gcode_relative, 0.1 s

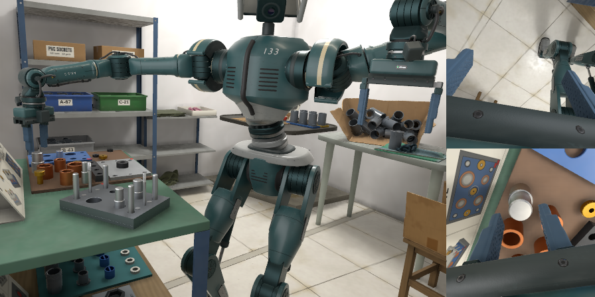R 485 -553 100, 0 0 -100, -97 -23 0, 44. L 293 425 279, 0 0 -100, 0 -100 0, 110. Base. Camera 1037 505 361, -82 -53 -22, -55 83 5

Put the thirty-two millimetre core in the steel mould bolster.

T1 G91 G1 X0.7 Y0.3 Z-9.2 A-0.2 B0.4 C0.1 S44.0
